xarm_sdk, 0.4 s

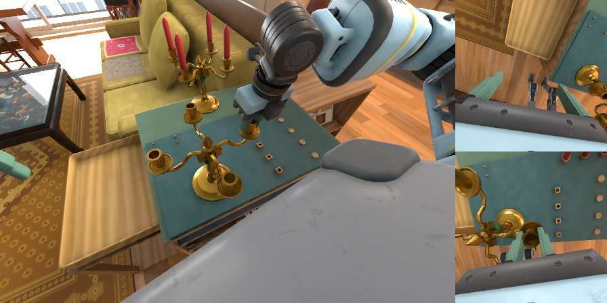R 425 -250 226, 23 4 -97, 1 -100 -4, 28. L 472 225 306, 0 0 -100, 0 -100 0, 110. Base. Head -32 54. Camera 197 -39 529, 50 -31 -81, -53 -85 0
right.set_servo_cartesian([425.2, -249.8, 226.4, -177.8, -13.0, 0.0])
right.set_gripper_position(214)
left.set_servo_cartesian([472.1, 224.5, 305.9, 179.9, 0.0, -0.1])
left.set_gripper_position(850)
base.move(0.0, 0.0, 0.0)
head.move(-32.1, 53.9)

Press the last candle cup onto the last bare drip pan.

right.set_servo_cartesian([425.5, -248.4, 232.5, -177.9, -12.6, 0.1])
right.set_gripper_position(133)
left.set_servo_cartesian([473.1, 224.7, 305.5, 179.8, 0.1, -0.1])
base.move(0.1, 0.1, 0.0)
